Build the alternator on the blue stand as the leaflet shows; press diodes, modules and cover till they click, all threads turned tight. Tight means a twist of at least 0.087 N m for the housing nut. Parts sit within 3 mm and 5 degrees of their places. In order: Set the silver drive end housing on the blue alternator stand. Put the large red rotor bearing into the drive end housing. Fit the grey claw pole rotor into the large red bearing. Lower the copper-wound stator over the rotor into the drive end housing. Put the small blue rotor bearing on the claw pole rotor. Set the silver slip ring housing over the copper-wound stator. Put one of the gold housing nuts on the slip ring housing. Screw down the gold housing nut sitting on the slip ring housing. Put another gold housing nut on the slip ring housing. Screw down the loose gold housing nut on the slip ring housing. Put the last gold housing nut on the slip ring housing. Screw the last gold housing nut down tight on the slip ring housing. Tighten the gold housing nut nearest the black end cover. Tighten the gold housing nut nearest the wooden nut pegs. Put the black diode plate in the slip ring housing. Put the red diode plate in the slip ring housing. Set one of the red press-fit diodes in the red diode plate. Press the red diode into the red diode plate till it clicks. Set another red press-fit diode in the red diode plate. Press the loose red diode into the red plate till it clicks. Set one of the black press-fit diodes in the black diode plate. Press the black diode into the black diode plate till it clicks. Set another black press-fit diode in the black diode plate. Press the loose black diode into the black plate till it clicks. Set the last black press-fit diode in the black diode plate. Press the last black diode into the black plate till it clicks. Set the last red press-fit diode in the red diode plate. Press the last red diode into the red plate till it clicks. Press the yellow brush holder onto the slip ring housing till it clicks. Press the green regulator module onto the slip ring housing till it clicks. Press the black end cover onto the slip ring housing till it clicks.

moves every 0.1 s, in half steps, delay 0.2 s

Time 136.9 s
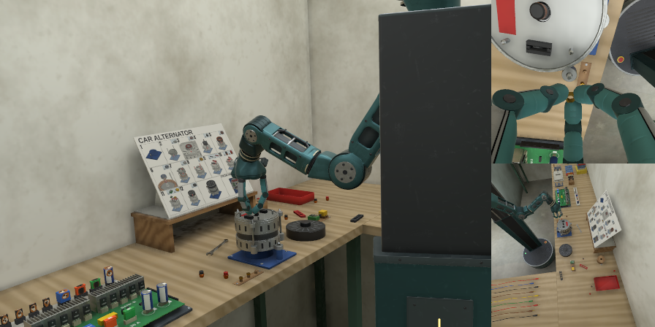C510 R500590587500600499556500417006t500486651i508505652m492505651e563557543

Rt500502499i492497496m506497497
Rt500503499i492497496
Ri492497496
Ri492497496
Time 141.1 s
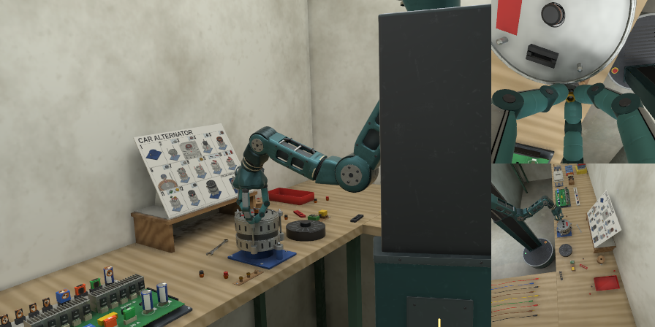C510 R500598588500600500564500423006t500485651i508505652m492505652e567558543

R500502500i493497496m505495496
Ri493497496m505495497
Ri493497496m505495497
Ri493497496m505495497
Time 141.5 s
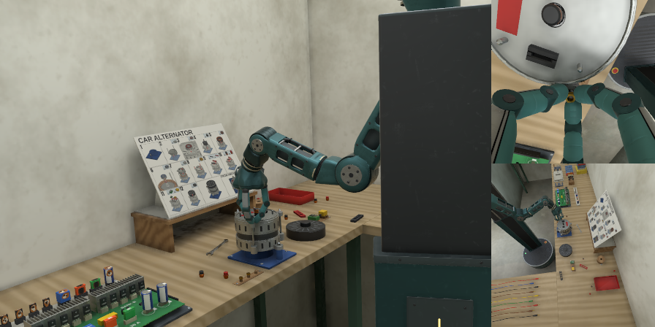C510 R500598588500600500564500423006t500485651i508505652m492505651e567558543

Ri493497497m505495497
R500502500i493497497m505495497
Ri493497497m506495497
Rt499504498i492496496m507494496
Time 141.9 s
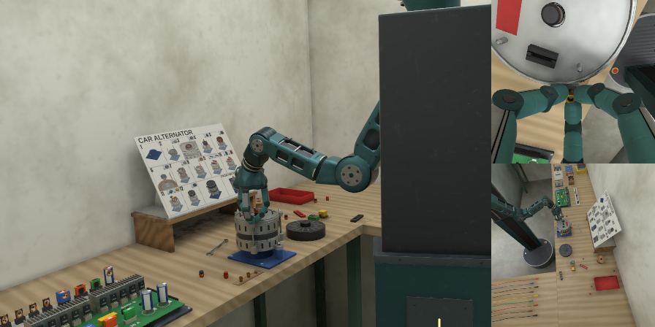C510 R500598588500600500564500423006t500485651i508505652m492505652e567558543

Rt499505498i491496495m508493495
Rt499506497i489495494m508493494
Ri489495494m508493494
Ri490495494m508493494
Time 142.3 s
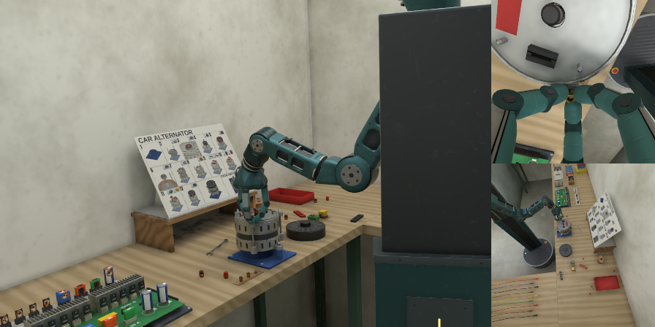C510 R500598588500600500564500423006t500485651i508505652m492505652e567558543

Rt500503499i495498498m504496498
Rt500500501i500500501m500500501
Rt500499500i501501500m499501500
Rt500498500i502501500m499501500
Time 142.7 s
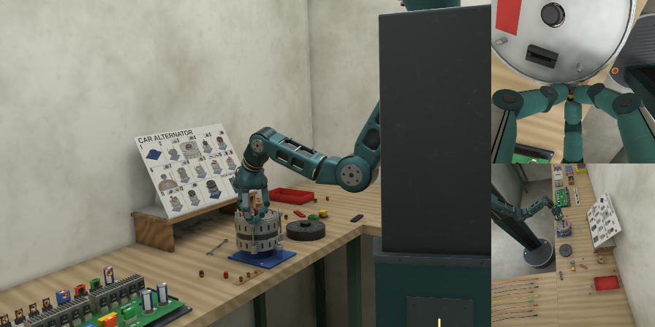C510 R500598588500600500564500423007t500485651i508505652m491505652e567558543

Rt500497499i502501499m498501499
Rt500497500
Ri501501500
Rt500497501
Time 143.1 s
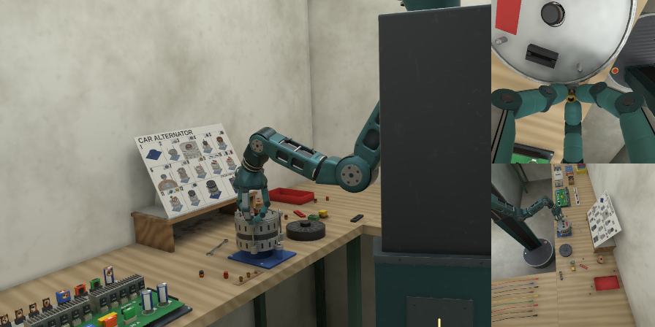C510 R500598588500600500564500423010t500484650i511506652m490506652e567559543

Rt500496501
hold
R501496502t500496502
R501486502
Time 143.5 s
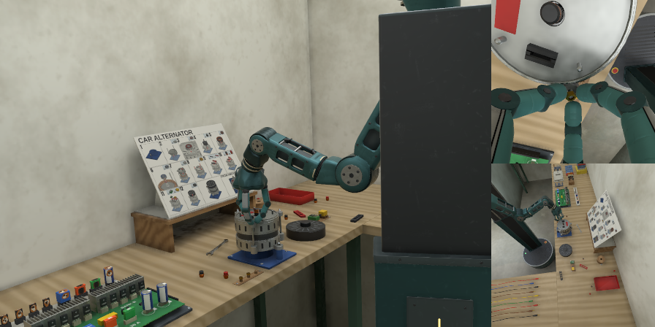C510 R500598588500600500564500423012t500483650i511506652m489506652e567559543

R501480502t500497502
R500480500t500499501i501501500m499501500
R500484500t500501500i504502500m496502500
Rt500503500m496502501
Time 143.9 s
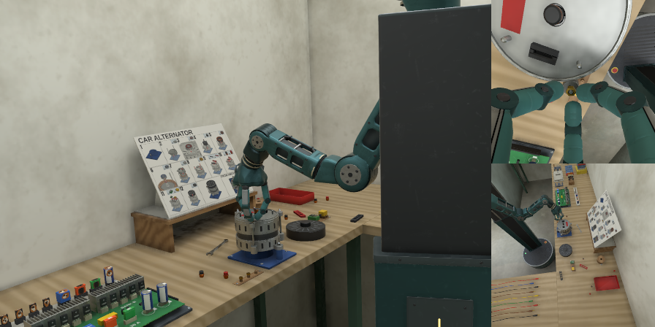C510 R500595588500600500564500423015t500479652i511507652m489506652e566558543

hold
hold
R499506502500494500500t500504500i497498500m504498500
R497512505500490500500t500504500
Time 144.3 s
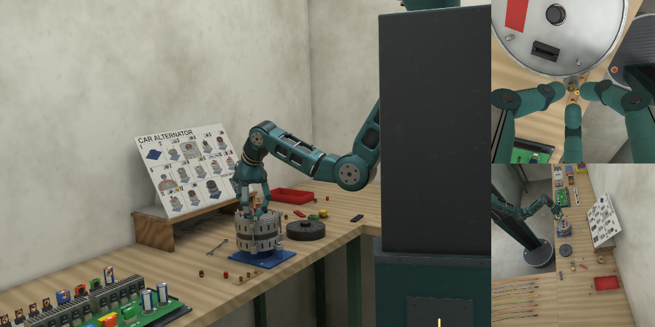C510 R500594588500600500564500423018t500482652i515509652m485508652e566558543

R499510502500492500500t500504500m505497500
Rt500504500i496498500m504498500
Rt500501500i500500501m501500500
Rt500508496i489494494m511494493
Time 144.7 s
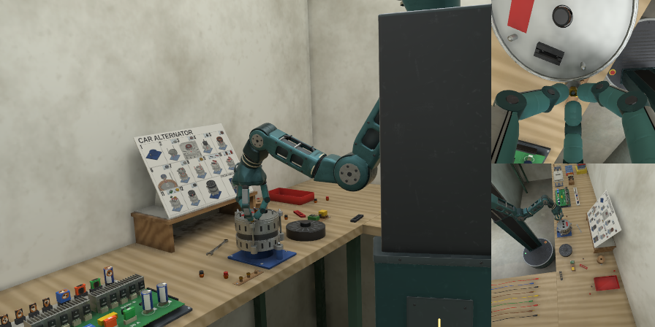C510 R500595588500600500568500426009t500487652i511507652m490506653e566558543

Rt500501500i499499500m501500500
Rt500505498i492496496m508496496
Rt500506497i491495495m509495495
Rt500514492i482489487m519489487
